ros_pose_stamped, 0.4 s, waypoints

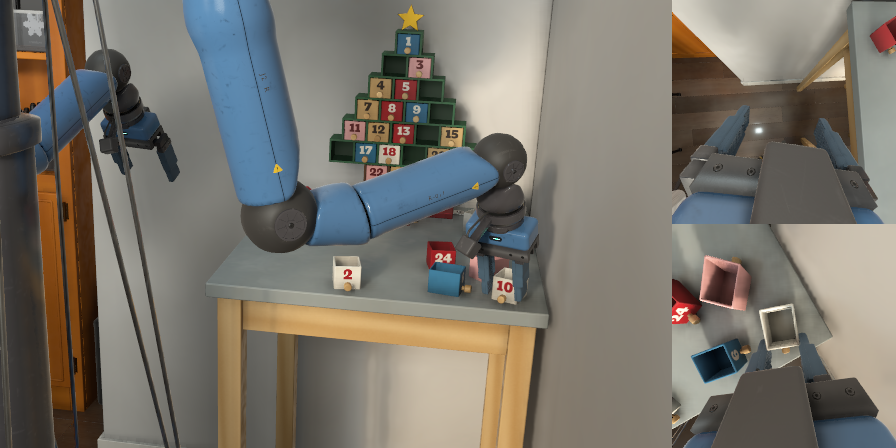R 399 -538 787, 33 -8 -94, -22 -97 0, 41. L 549 149 863, 50 -5 -87, -9 -100 0, 94. Base. Camera -852 -652 1259, 91 28 -30, 30 -95 4
right_pose: {position: {x: 0.3993, y: -0.5379, z: 0.7874}, orientation: {x: 0.979, y: -0.111, z: 0.171, w: 0.020}}
right_gripper: {position: 0.0406}
left_pose: {position: {x: 0.5487, y: 0.1493, z: 0.8631}, orientation: {x: 0.965, y: -0.041, z: 0.257, w: 0.012}}
left_gripper: {position: 0.0940}
base: {forward: 0.0000, left: 0.0000, turn_left: 0.000}

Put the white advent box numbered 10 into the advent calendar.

right_pose: {position: {x: 0.3993, y: -0.5375, z: 0.8097}, orientation: {x: 0.982, y: -0.112, z: 0.153, w: 0.015}}
right_gripper: {position: 0.0344}
left_pose: {position: {x: 0.5487, y: 0.1492, z: 0.8632}, orientation: {x: 0.965, y: -0.041, z: 0.257, w: 0.012}}
base: {forward: -0.0001, left: 0.0000, turn_left: 0.000}
